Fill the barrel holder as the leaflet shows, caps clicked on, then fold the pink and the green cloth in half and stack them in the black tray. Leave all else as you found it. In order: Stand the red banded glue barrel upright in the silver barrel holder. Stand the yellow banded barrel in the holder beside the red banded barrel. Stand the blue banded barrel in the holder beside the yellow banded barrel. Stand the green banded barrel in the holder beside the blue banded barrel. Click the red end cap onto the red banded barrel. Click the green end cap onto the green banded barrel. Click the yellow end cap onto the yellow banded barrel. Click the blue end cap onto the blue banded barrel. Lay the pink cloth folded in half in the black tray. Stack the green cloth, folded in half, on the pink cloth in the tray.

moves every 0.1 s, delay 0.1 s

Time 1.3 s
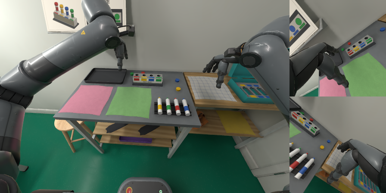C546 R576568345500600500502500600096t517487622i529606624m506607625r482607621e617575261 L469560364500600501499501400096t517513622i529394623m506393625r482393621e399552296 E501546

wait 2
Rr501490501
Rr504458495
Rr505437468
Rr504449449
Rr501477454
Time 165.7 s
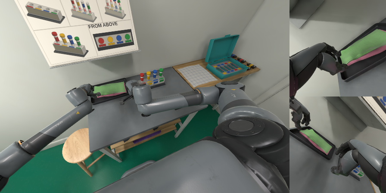C551 R477617350490596526466472590044t517517623i526577625m506577625r487540566e582579314 L406633359489597523537526411039t546466622i528406624m506413628r487461577e386590241 E478551

Lt501440457i504462476m500447475r492403516
Li502484486r493426487
L500500499t491486490m500496497
Lt495499501i500503504m500510509r499490491
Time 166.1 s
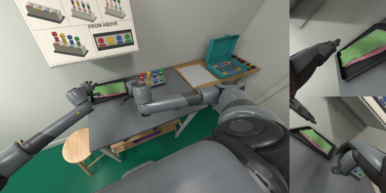C551 R477617350490596526466472590044t517517623i526577625m506577625r487540566e582579314 L406633359489597523537526411028t563400576i533360599m506350604r479364606e386590241 E478551

Lt496508510i499508509m500554522r502521513
Lt488514515i497522517m500597497r507576512
Lt479519515i497524516m500592455r508599475
Lt479515509i498514509m500552442r505572442
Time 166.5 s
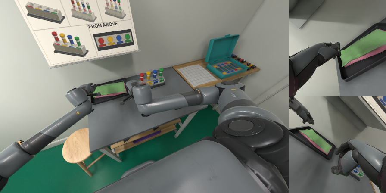C551 R477617350490596526466472590044t517517623i526577625m506577625r487540566e582579314 L406633359489597523537526411000t554410588i531375613m506431619r484414620e386590241 E478551

Lt487509504i499509505
Lt495505502i499506503m500501488
Lt497502501m500500494r500500494
L499501501r500500498
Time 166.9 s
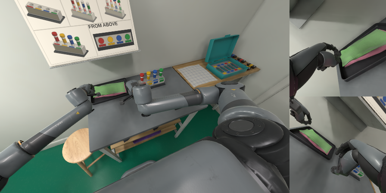C551 R477617350490596526466472590044t517517623i526577625m506577625r487540566e582579314 L406633359489597523537526411000t537422595i530389620m506460568r487463561e386590241 E478551

L495503505496500501500
L490506509491500502500t500500499
L484510513487499502500t500500499
L482513516485499503500
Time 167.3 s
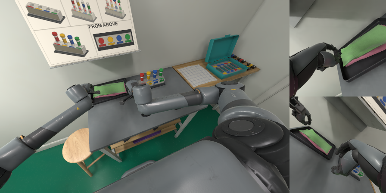C551 R477617350490596526466472590044t517517623i526577625m506577625r487540566e582579314 L403635361488598515537518409000t535423595i530390621m506460564r487463560e387588245 E478551

L484514516487499502500
L487515514491500501500
L491515510496500501500
L494512507
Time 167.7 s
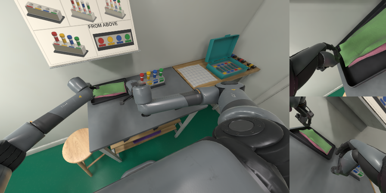C551 R477617350490596526466472590044t517517623i526577625m506577625r487540566e582579314 L396642367486599497537503407000t535423594i530390621m506460564r487463560e392585256 E478551

L497509504
L498505503
hold
hold
